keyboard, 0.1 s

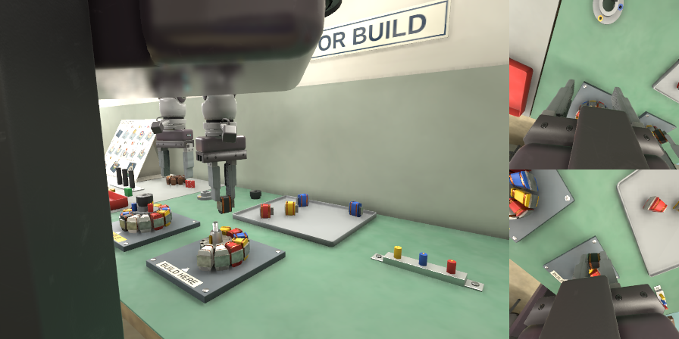R -71 158 625, 0 100 0, 88 0 47, 23. L -225 149 844, 0 100 -1, 91 0 -41, 71. Base. Camera 259, 0 17 99, 100 2 0

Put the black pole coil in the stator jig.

R> a12 s24 q4 x9
